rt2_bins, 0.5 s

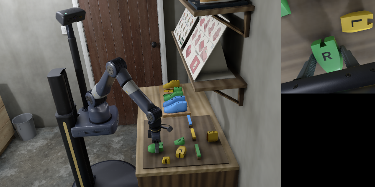R 436 -347 46, 0 0 -100, -2 -100 0, 58. Base. Camera 438 -1531 1005, -5 89 -45, 99 0 -10

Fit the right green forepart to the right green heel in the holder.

0 141 191 186 128 128 128 143 128 128 128
